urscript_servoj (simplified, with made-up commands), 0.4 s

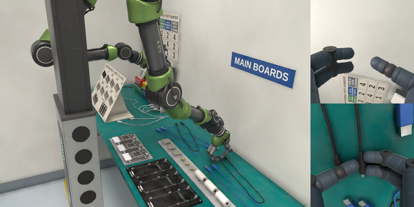R joints -19 9 53 -36 -30 -126, 509 -112 801, 0 0 -100, -99 15 0, 6, tips 0 -13 130, 12 10 132, -12 11 132. L joints 1 -50 143 -1 -32 1, 393 231 1263, 98 3 19, 19 0 -98, 23, tips 0 20 130, 12 -20 130, -12 -19 130. Torso joints 842. Base. Camera -244 -1024 1557, 39 84 -38, 91 -42 0
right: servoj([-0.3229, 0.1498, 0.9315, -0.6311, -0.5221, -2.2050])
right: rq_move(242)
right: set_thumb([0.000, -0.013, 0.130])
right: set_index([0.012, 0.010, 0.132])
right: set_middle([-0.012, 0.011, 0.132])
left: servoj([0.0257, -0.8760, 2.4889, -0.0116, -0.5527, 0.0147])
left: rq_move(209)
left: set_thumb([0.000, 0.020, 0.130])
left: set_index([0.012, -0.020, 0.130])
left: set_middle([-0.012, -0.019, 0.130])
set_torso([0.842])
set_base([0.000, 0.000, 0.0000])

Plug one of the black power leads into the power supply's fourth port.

right: servoj([-0.3231, 0.1507, 0.9253, -0.6321, -0.5207, -2.2022])
right: rq_move(255)
right: set_thumb([0.000, -0.009, 0.126])
right: set_index([0.012, 0.009, 0.129])
right: set_middle([-0.012, 0.008, 0.129])
left: servoj([0.0257, -0.8764, 2.4899, -0.0115, -0.5538, 0.0146])
left: set_thumb([0.000, 0.020, 0.129])
